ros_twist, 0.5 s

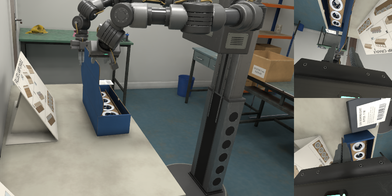R 672 -257 200, 0 17 -98, -100 1 0, 2. L 671 142 331, -1 -76 -65, 100 -1 0, 40. Base. Camera 922 1206 633, -38 -84 -38, -92 36 11

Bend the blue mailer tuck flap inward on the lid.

right_twist: {linear: {x: 0.000, y: 0.000, z: 0.000}, angular: {x: 0.00, y: 0.00, z: 0.00}}
right_gripper: {position: 0.000}
left_twist: {linear: {x: -0.001, y: -0.073, z: -0.061}, angular: {x: -0.01, y: 0.00, z: 0.01}}
left_gripper: {position: 0.000}
cmd_vel: {linear: {x: 0.000, y: 0.000}, angular: {z: 0.000}}
